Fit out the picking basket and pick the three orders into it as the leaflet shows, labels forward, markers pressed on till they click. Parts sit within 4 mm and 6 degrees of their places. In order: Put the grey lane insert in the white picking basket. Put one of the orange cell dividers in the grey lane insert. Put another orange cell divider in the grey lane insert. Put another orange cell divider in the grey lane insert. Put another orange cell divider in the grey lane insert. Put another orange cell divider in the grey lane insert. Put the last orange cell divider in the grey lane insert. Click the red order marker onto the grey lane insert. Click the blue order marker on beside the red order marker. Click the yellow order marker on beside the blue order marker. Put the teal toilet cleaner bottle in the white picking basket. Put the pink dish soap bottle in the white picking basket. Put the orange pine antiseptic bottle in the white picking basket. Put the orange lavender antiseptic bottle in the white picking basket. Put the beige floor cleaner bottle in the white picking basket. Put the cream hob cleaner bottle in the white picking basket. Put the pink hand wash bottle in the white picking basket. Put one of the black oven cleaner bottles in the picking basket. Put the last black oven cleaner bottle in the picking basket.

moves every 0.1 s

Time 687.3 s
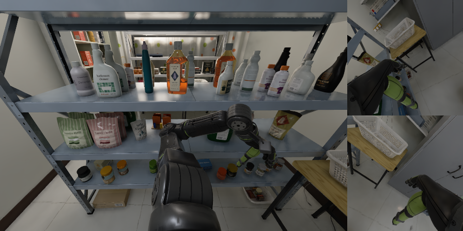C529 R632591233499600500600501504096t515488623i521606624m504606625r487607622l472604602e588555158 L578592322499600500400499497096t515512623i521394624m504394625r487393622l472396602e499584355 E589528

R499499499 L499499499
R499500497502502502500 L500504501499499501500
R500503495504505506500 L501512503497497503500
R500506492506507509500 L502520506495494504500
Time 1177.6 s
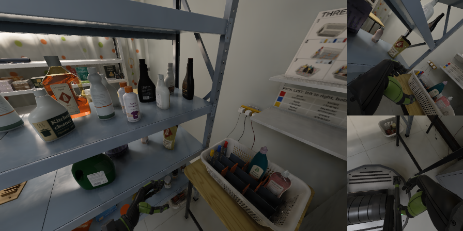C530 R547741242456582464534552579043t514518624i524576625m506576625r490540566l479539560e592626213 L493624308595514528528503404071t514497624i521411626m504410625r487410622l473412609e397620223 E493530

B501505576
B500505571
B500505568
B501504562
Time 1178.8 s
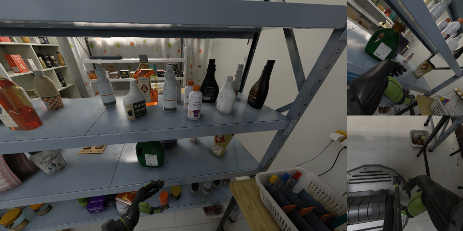C530 R547741242456582464534552579043t514518624i524576625m506576625r490540566l479539560e592626213 L493624308595514528528503404071t514497624i521411626m504410625r487410622l473412609e397620223 E493530

L500497501i500499500m500499500r501499500l499496499
L503485503500502500500t501512500i500488500m500487500r501487500l499488495
L507470506500504500500i500489500r500487500l499490496
L509458508500505500500l500492497
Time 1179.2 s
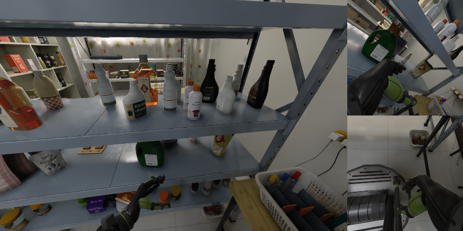C530 R547741242456582464534552579043t514518624i524576625m506576625r490540566l479539560e592626213 L494617310596514526525503403091t515506624i521400626m504400625r488400622l473403606e394617230 E493530

L510451509500505500500i500497499l499495497
L511449508500506500500e488471549
L511447508500507500500
L511448508500506501500
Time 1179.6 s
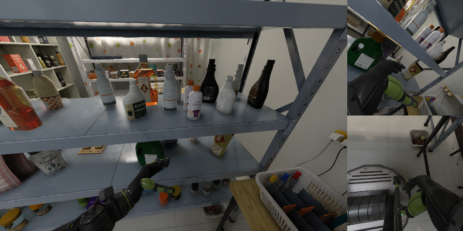C530 R547741242456582464534552579043t514518624i524576625m506576625r490540566l479539560e592626213 L499595312598514517517503401096t515509624i522398625m504398625r487397622l472398603e389605250 E493530

L511448508500506501500
L512446508500506500500e500460541
L512446508500506499500
L511446508500506500500
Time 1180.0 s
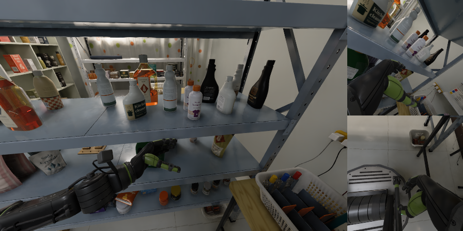C530 R547741242456582464534552578043t514518624i524576625m506576625r490540566l479539560e592626213 L504572315599514508508502400096t515509624i522397625m504398625r487397622l472398603e389589268 E493530

L511446508500507500500
L510446507500506500500e503452523
L507447507500505500500
L499447508500502500500
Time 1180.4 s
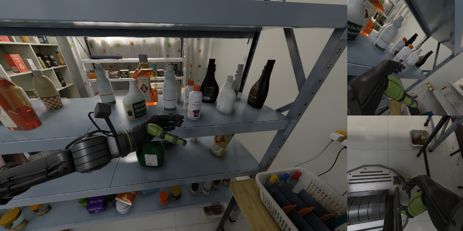C530 R547741242456582464533552578043t514518624i524576625m506576625r490540566l479539560e592626213 L508549318599515499499502400096t515509624i522397625m504398625r487397622l472398603e391568278 E493530

L487450507500498500500
L470463505499492501500e484471483
L456477504499486501500e475481471
L449489501499483501500
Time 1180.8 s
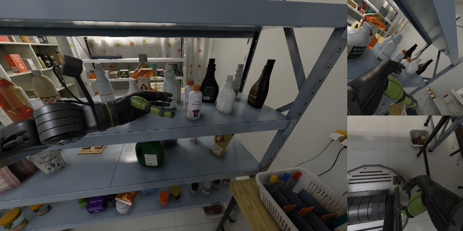C530 R547741242456582464534552578043t514518624i524576625m506576625r490540566l479539560e592626213 L497533322598516510510501400096t515509624i522397625m504398625r487397622l472398603e385555272 E493530

L446497500499482501500
L448503501499482501500
L449503502499482501500
L449503501499482501500
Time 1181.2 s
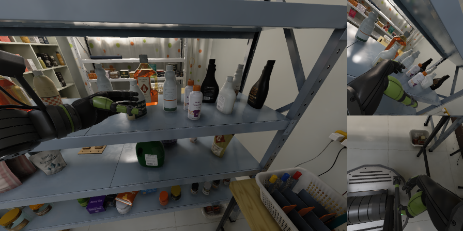C530 R547741242456582464534552579043t514518624i524576625m506576625r490540566l479539560e593626213 L473533323591518536537500407096t515509624i522397625m504398625r487397622l472398603e375556255 E493530

L449503501499482501500e486500460
L450503501499482501500e489499462
L450503502499482501500e492499464
L450503502499482501500
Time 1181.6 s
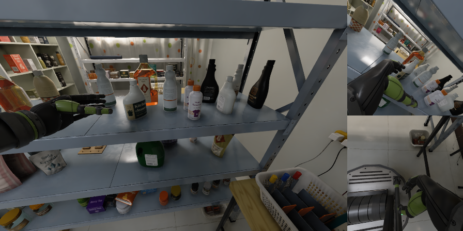C530 R547741242456582464534552579043t514518624i524576625m506576625r490540566l479539560e593626213 L450535325578520560561500421096t515509624i522397625m504398625r487397622l472398603e370556238 E493530

L450503503499482501500
L452503507499484502500
L456501513499487502500
L471498524499496501500
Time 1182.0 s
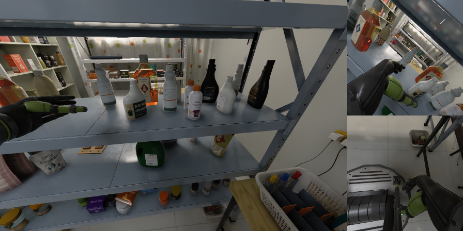C530 R547741242456582464534552579043t514518624i524576625m506576625r490540566l479539560e593626213 L428536328561522576578500438096t515509624i522397625m504398625r487397622l472398603e369556227 E493530

L487497534499506500500
L500496538500512500500
L506495537500514500500
L509494535500515500500
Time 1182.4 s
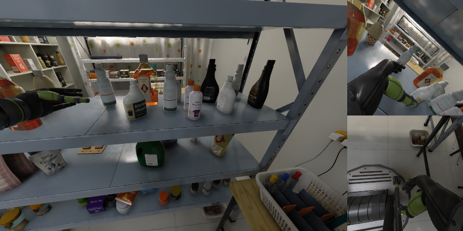C530 R548741242456582464534552579043t514518624i524576625m506576625r490540566l479539560e593626213 L425535343572523566568499427096t515509624i522397625m504398625r487397622l472398603e370557236 E493530

L510493534501515500500
L510493534501515500500e509497532
L510494536500514500500
L511495537500512500500
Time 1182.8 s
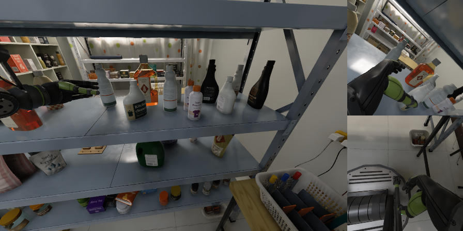C530 R548742242456582464534552578043t514518624i524576625m506576625r490540566l479539560e592626213 L430533357585522548549500413096t515509624i522397625m504398625r487397622l472398603e374557251 E493530

L513499539500510501500
L514501540500506501500
L514504539500503500500
L514506538e523499532
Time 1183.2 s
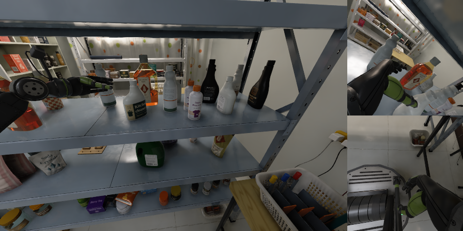C530 R547742242456582464534552578043t514518624i524576625m506576625r490540566l479539560e592626213 L435533374590523538539499408096t515509624i522397625m504398625r487397622l472398603e383558268 E493530

L514506539e524497530
L514505538
L514504538
L512506534
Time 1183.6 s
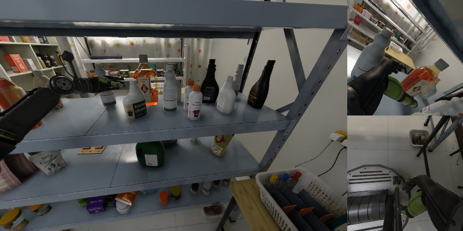C530 R547741242456582464534552578043t514518624i524576625m506576625r490540566l479539560e593626213 L441536392590523537538499408096t515509624i522397625m504398625r487397622l472398603e395557282 E493530

L510503526
L506500514
hold
L499498498
